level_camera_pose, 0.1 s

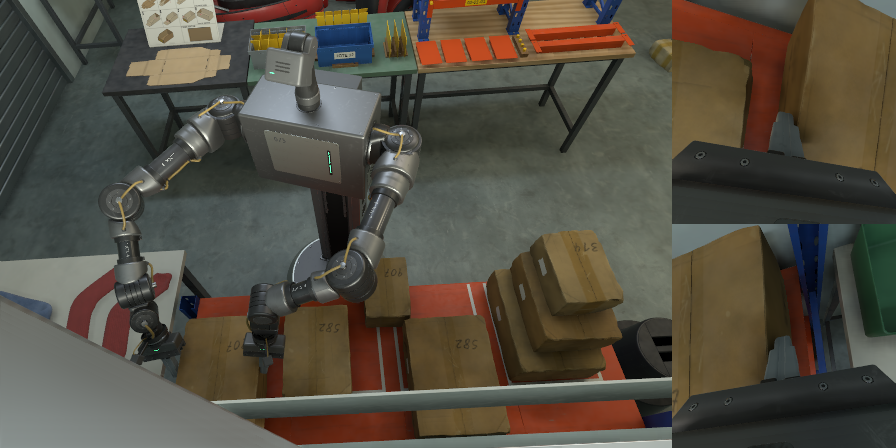R -536 1181 263, 20 83 -53, -98 15 -13, 0. L -277 1182 270, -16 89 -43, -99 -16 4, 0. Base. Camera 1318, -5 84 54, 100 6 0
R366795316520583447402515487000 L431796317484589457401484504000 B500500500

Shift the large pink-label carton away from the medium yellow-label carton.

R369797309524581446403518484000 L427797312479587456402480507000
